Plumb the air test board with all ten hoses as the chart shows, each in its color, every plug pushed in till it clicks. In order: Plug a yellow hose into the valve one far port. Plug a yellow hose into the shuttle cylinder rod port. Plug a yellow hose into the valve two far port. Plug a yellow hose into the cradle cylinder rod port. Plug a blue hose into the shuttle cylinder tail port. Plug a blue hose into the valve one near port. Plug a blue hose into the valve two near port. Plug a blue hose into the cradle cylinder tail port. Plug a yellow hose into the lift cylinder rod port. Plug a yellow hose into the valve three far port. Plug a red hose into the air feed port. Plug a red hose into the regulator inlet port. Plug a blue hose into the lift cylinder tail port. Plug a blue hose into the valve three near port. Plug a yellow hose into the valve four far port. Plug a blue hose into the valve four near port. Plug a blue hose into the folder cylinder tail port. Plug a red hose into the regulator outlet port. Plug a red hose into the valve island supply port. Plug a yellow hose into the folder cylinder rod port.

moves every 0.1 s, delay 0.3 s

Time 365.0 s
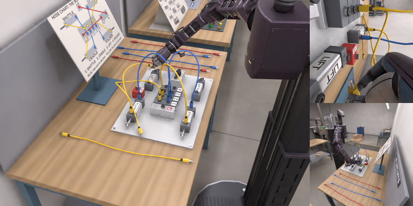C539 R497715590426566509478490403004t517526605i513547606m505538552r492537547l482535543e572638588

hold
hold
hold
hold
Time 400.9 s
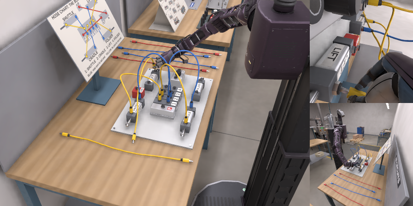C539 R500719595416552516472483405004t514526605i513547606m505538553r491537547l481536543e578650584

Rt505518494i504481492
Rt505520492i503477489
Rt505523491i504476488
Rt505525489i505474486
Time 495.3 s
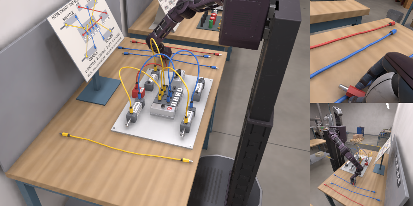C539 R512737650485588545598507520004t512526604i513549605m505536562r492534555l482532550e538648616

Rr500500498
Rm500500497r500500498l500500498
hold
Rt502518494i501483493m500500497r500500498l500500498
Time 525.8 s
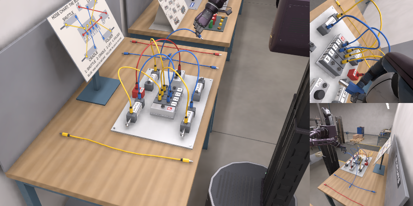C539 R547673587464591521448500415001t513532603i513551605m506538553r491536546l482535543e626626634

R463554472504508518500
R460551471505505515500
R455545471505502511500
R448535476504501508500
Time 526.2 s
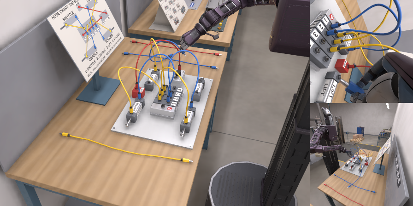C539 R530692580448580530440491421001t513532603i513551605m506538553r491536546l482535543e616648623

R444527483503501506500
R447518491502500504500
R454511495
R464506498500500501500
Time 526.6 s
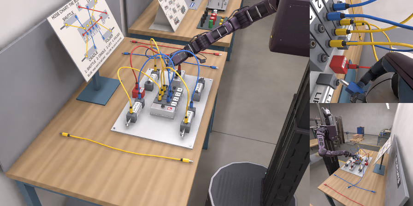C539 R511708571439570537439487422001t514531603i513551605m506538553r491536546l482535543e604662605

R474504499
R485502498
Rt501524488i505474487
Rt500521490i504477489
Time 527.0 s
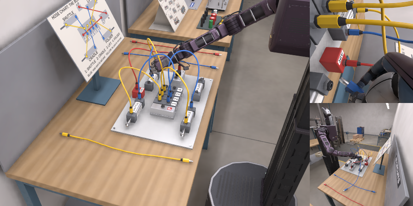C539 R493713571437568537439486422001t515532603i513551605m506538553r491536546l482535543e591660595

Rt499513495i503484494m500500499
Rt498511496i502486495
hold
hold
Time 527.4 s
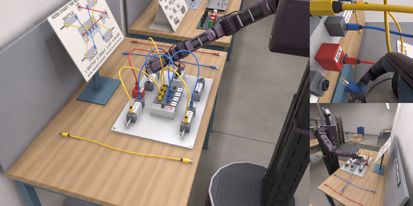C539 R491713571437568537439486422001t515531603i514551605m506538553r491536546l482535543e590660593

hold
hold
hold
hold
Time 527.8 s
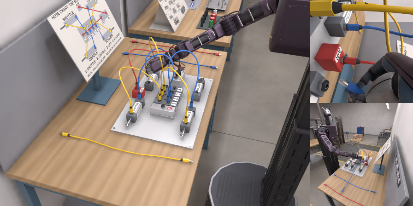C539 R491713571437568537439486422002t513530604i513551605m506538552r491536546l482535543e590660593

hold
hold
R499506503504500498500
R497512507506500496500
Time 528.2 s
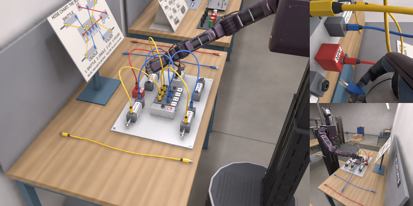C539 R491713571437568537439486422002t513530604i513551605m506538552r491536546l482535543e590660593

R497510506505500496500
Rt500513495i502487495m500500501
R501500499501500500500
hold
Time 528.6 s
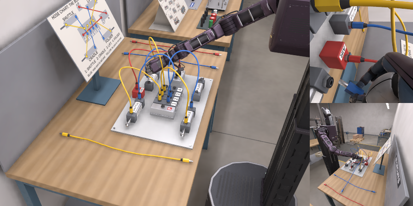C539 R490716573439568541439492421002t513530604i513551605m506538552r491536546l482535543e587658591

hold
hold
hold
R500501498
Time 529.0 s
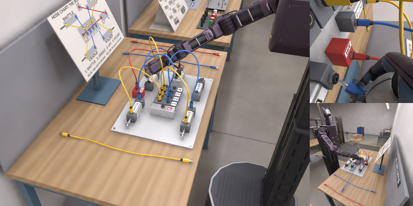C539 R490717573439568542439493421002t513530604i513551605m506538552r491536546l482535543e587658591

R501503497
R502504497
R502504497
hold
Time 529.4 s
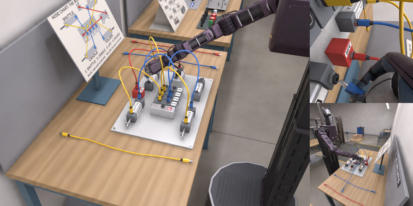C539 R490717573439568542439493421002t513530604i513551605m506538552r491536546l482535543e587659591

R501501497
R503500496
R505499494
R506500493t502517494i503484494
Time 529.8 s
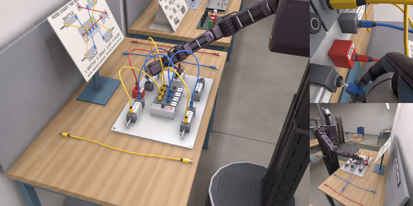C539 R490719572439568542439493421002t513530604i513551605m506538552r491536546l482535543e587660590

R505501494t503520492i503481492
R504500495t504523490i504478490
Rt505520492i504480492
Rt503513496i502488496
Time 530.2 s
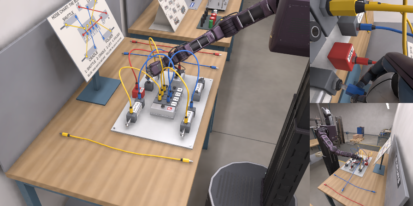C539 R492718570439568541439493421002t511530604i513551605m506538553r491536546l482535543e589661590

hold
Rt504513495
hold
R500501498
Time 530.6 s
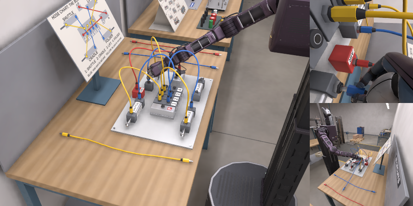C539 R492718570439568542439493421001t511531604i513550605m506538553r491536546l482535543e589661591

R502504499
R503507500t504515494i502487495
R503510500t505518493i503484494
R501511500t505521491i504480492
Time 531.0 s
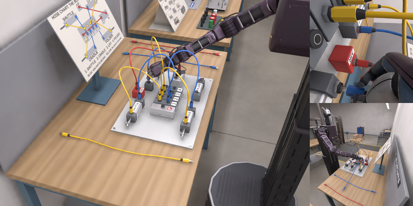C539 R492719570439568542439493421002t511530604i513550605m506538553r491536546l482535543e589661590

R501513500t506524489i505477489
R501513500t506526487i505474487
R501510500t506528486i506471485
Rt507528485i506472485
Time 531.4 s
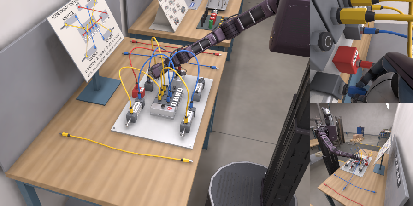C539 R493722570439567541439493421001t512531604i513551605m506538553r491536546l482535543e590663588

hold
hold
hold
R501502499t505519492i503480492
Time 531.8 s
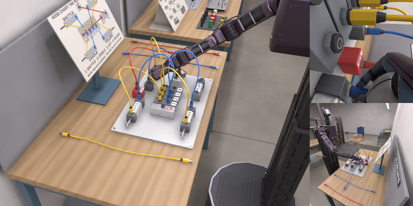C539 R493723570439567541439493421001t511532603i513551605m506538553r491536546l482535543e590664586

R502499497t501504499i501495499
R502499497t500498500i499501500
R501498498t500497500i494506500
R499497499t501496500i497506500
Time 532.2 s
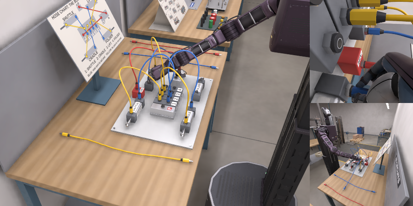C539 R493723570439567541439493421001t511532603i518551605m506538553r491536546l482535543e590664587

R499497499
R503495497i499501500
R507491495t501497500m500499504r500500503l500500501
R510486493t501496500m500500505r500499503l500498504
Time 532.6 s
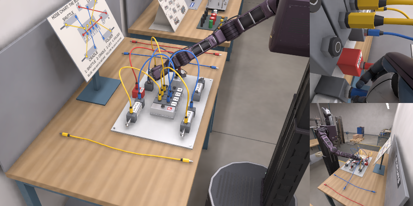C539 R493723569439568541439493421007t510528604i513555605m506538553r491536546l482535543e590664588

R509483494t502497501m499500505r500498506l500499503
R504480501497500502500t501498501m499501503r500499503l501499505
R501480509494500504500m500498504r501498503
R514484508494500503500m500499504r501499503l501499503
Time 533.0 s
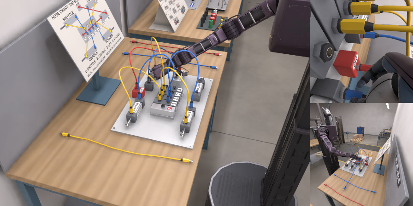C539 R496719567439568541439493421010t511524604i513556605m506538556r491535549l481534545e593664592

R531489502
R537490500499500499500i500501500m500500502r500500502l500500501
R534489502499500498500l500500501e522495524
R530490503499500497500e519492523
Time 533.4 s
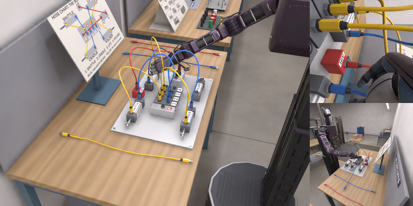C539 R500712570437568537439486422011t512523605i513556605m505536561r492533553l482533549e600664600

R529490504499500497500r500501501
R527487507498500497500
R525482510498499497500
R524479512498499496500
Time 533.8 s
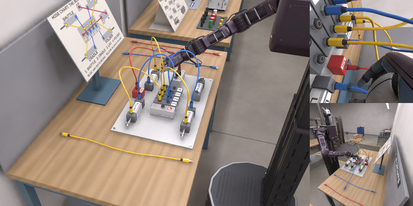C539 R513708571439570536439487422011t512523605i513557605m505536562r492533555l482533550e609662609

R522480511498500496500
R514488507
hold
R500499499
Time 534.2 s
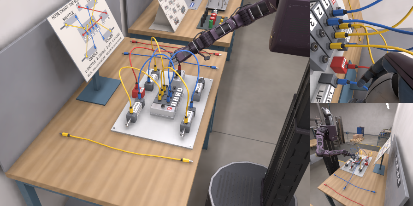C539 R524700575442574534439487422011t512523605i513557605m505536562r492534556l482533550e616655618

hold
hold
hold
R502498499
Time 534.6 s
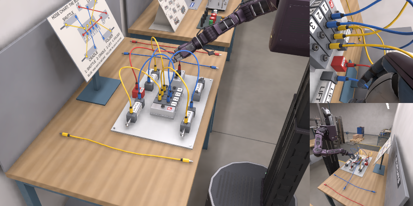C539 R526699576443575533438488422011t512523605i513557605m505536562r492534556l482533550e617654619

R511490500500500499500
R521479501499500499500
R530468503496500496500
R533461504493500492500
R529455504490500489500
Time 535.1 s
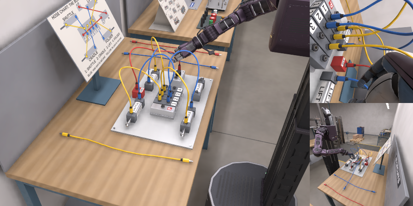C539 R529696576444576533438488423011t512523605i513557605m505536562r492534556l482533550e620652622

R522451505488500488500
R511448506488500487500
R501447507488500487500
R494452508489500488500
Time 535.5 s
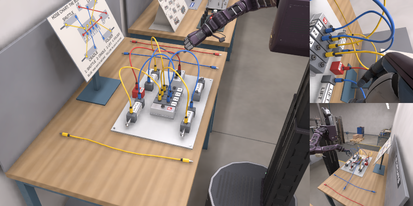C539 R541680578452584525437486424011t512523605i513557605m505536562r492534556l482533550e626637631

R491460507490500490500
R493475504494500494500
hold
hold
